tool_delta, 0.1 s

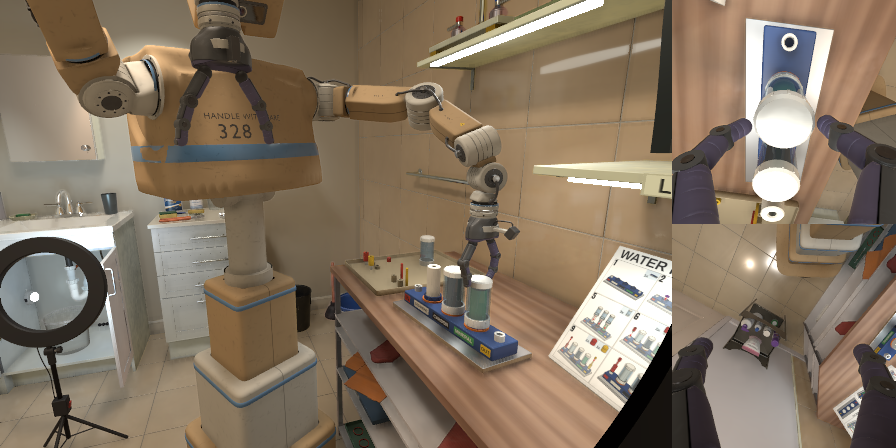R -165 -15 576, 0 100 0, 70 0 71, 126, tips 0 -74 146, 0 74 147. L 328 315 800, -1 100 0, -86 0 -51, 60, tips 0 39 146, 0 -38 146. Base. Camera 1286, 0 22 98, 100 2 0

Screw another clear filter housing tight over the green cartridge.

R499500500i500500500 L501500500500500499503t500501500i500497500 B500500500
